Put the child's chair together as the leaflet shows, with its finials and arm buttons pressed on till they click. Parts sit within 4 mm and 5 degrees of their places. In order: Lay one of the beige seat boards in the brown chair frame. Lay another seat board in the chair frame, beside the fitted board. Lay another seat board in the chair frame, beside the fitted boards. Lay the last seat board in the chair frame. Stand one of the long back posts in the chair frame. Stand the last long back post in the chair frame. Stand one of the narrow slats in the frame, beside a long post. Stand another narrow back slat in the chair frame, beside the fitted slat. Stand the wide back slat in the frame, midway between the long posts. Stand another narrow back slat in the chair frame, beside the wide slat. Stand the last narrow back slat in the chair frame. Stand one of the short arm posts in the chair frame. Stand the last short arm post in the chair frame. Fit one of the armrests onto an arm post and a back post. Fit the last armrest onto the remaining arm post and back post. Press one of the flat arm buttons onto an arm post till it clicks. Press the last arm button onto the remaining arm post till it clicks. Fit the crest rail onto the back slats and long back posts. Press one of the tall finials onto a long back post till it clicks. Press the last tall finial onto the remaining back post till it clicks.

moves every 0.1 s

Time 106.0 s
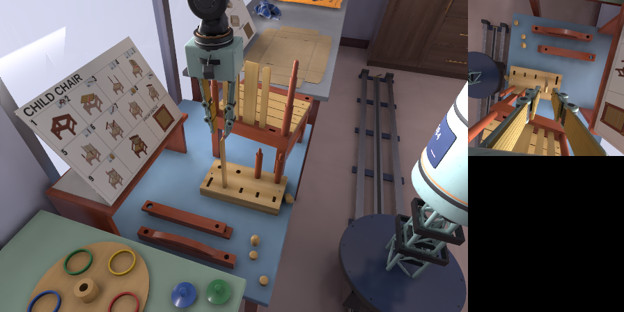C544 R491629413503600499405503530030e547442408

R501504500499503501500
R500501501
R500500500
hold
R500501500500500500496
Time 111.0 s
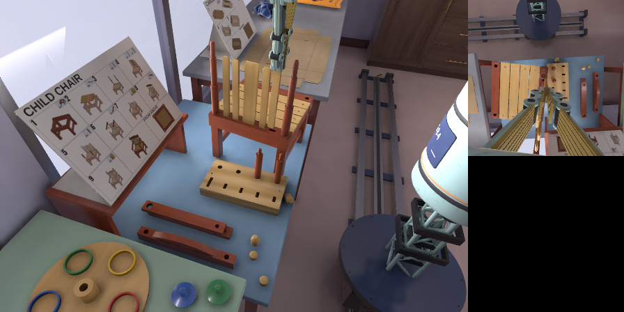C544 R531592435500600499451499413008e591407419

R504505505
hold
hold
hold
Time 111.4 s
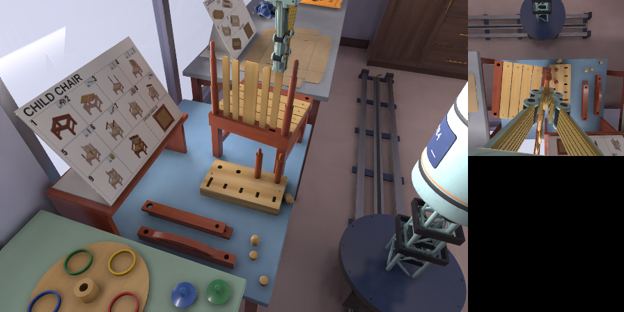C544 R532593437500600500454500411008e590408419

R500504501
R500508501
R499510500
R500510500
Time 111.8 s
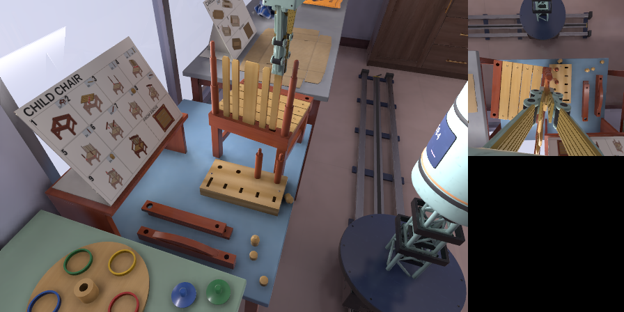C544 R532596437500600500454500411008e588409420

R501510500
R500510500
R500510500
R500510500
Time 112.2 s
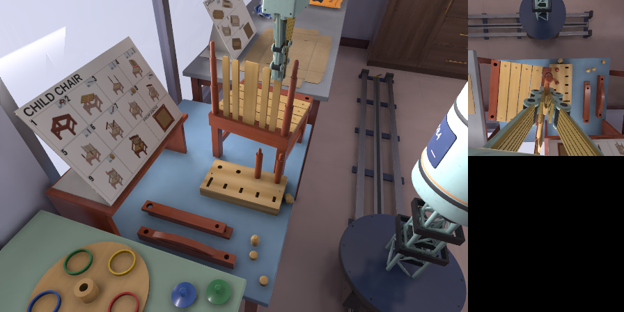C544 R532600437500600500454500411008e585411421

R500510500
R500509500
hold
R500501500
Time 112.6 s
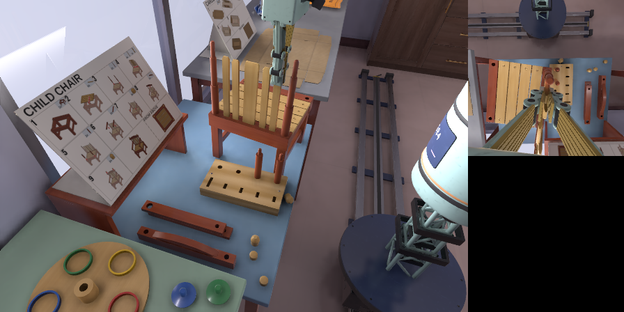C544 R532604437500600500454500411008e582413422

hold
hold
R500501500500500500510
R500501500500500500507
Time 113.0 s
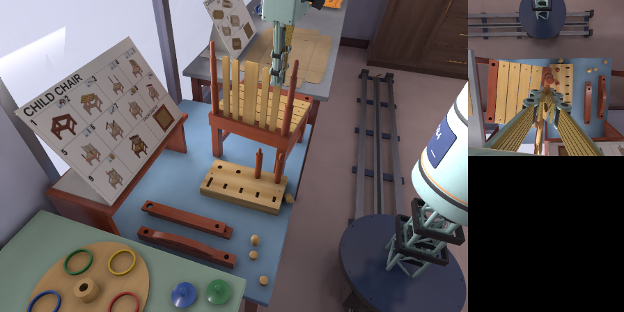C544 R532604437500600500454500411016e582413422

hold
hold
hold
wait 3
R500492500500500500503
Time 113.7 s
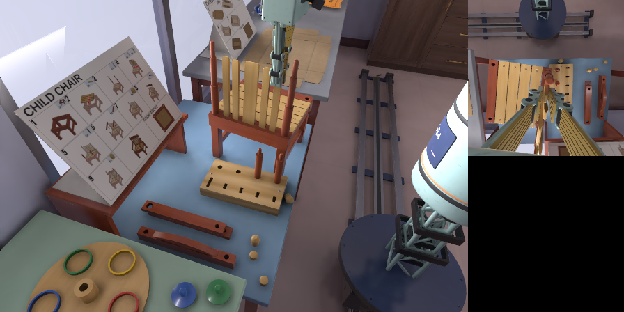C544 R532604437500600500454500411015e582413422

R500483500500500500509
R501471500
R501463500500501500503
R504456499500507500500
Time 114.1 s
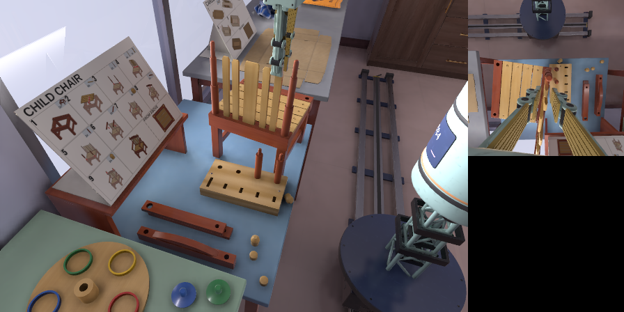C544 R532592437500600500453500412026e591407419

R510456495500514500507
R518466482500516499500
R525479467500515499504
R522492459500516499500
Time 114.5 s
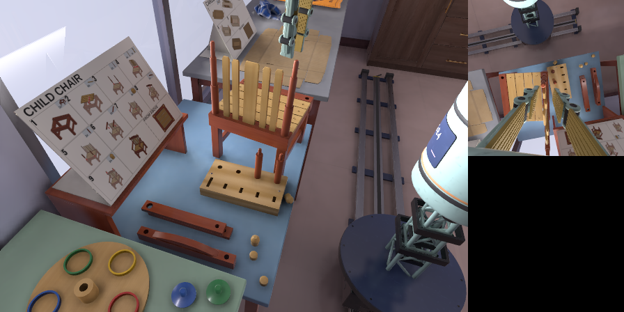C544 R539578429499600501435500424038e608398412

R514503461499517499500
R504523472498516499500
R497540483498515499500
R494551492498512499500
